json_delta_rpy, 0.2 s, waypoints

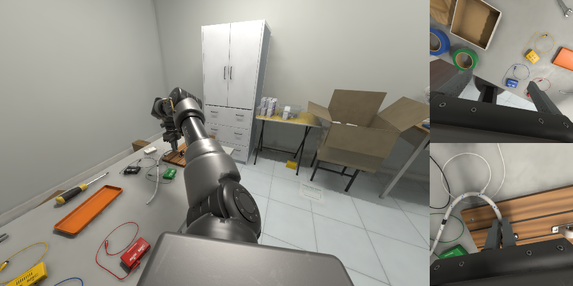R 395 -796 824, 0 0 -100, -29 -96 0, 6. L 528 -23 1071, 0 0 -100, 0 -100 0, 110. Base. Head -82 28. Camera 63 -91 1266, 12 -87 -47, -99 -14 0

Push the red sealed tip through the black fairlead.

{"right": {"position": {"x": -27.0, "y": 7.4, "z": -0.8}, "rotation": {"roll": 0.4, "pitch": -0.1, "yaw": 0.7}, "grip": 0.00}, "left": {"position": {"x": 0.0, "y": 0.0, "z": 0.1}}, "base": {"forward": 0.9, "left": 0.0, "turn_left": 0.0}, "head": {"pan": 0.2, "tilt": 0.0}}
